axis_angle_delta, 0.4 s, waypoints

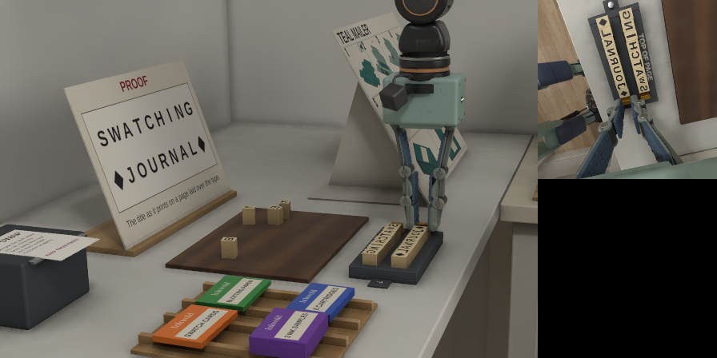R 352 67 43, -1 0 -100, 99 14 -1, 15. Camera -37 1144 377, 49 -84 -24, -87 -49 -3

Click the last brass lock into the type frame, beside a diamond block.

position: 0.1 -0.1 -1.3; rotation: 0.21 -0.48 0.85 0.2; gripper: 0.0
